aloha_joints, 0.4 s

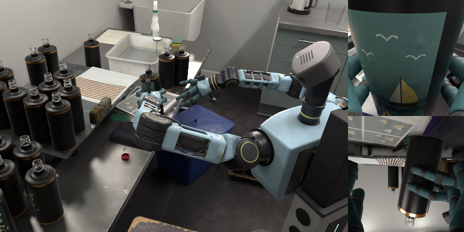R joints 84 16 -81 88 60 -39 -63, 582 149 154, 52 71 -47, -81 59 -1, 112, tips 19 -66 131, 19 66 131, -19 66 131, -19 -66 131. L joints -45 117 30 104 -98 -3 -58, 636 268 145, 83 -45 -33, -43 -89 15, 73, tips 18 44 131, 19 -46 131, -19 -46 131, -19 45 131. Torso joints 506. Camera -479 790 885, 72 -41 -57, -47 -88 5
[-0.779, 2.044, 0.515, 1.810, -1.711, -0.048, -1.019, 0.66, 0.018, 0.044, 0.131, 0.019, -0.046, 0.131, -0.019, -0.046, 0.131, -0.019, 0.045, 0.131, 1.472, 0.286, -1.406, 1.541, 1.047, -0.686, -1.099, 1.00, 0.019, -0.066, 0.131, 0.019, 0.066, 0.131, -0.019, 0.066, 0.131, -0.019, -0.066, 0.131, 0.506]

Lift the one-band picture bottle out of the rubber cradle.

[-0.974, 2.195, 0.492, 1.644, -1.821, -0.490, -1.051, 0.52, 0.019, 0.008, 0.122, 0.019, 0.008, 0.114, -0.019, 0.009, 0.114, -0.019, -0.008, 0.114, 1.473, 0.287, -1.405, 1.543, 1.048, -0.687, -1.099, 1.00, 0.019, -0.066, 0.131, 0.019, 0.066, 0.131, -0.019, 0.066, 0.131, -0.019, -0.066, 0.131, 0.505]
